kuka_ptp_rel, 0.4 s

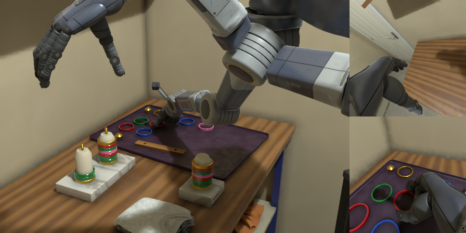R joints 80 43 9 28 -24 -20 73, 172 -863 19, 46 -41 -79, -66 -75 0, 36, tips 16 11 125, 15 81 125, 6 44 67, -9 40 59, -21 39 54. L joints -65 95 44 75 -77 -98 -6, 513 -39 508, 0 0 -100, -100 0 0, 96, tips 15 12 123, 21 -106 124, 4 -106 125, -13 -107 122, -28 -104 102. Torso joints 709. Base. Camera 571 643 721, -27 -88 -40, -95 30 -1

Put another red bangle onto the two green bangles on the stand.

R: PTP_REL {A1 -0.83, A2 -3.31, A3 -1.51, A4 11.21, A5 6.06, A6 -7.69, A7 -4.92}
R: GRIP(21.1)
R: SET_little({little_x -0.3, little_y 1.1, little_z -1.1})
L: PTP_REL {A1 -0.01, A2 -0.08, A3 0.04, A4 0.15, A5 0.04, A6 0.03, A7 -0.08}
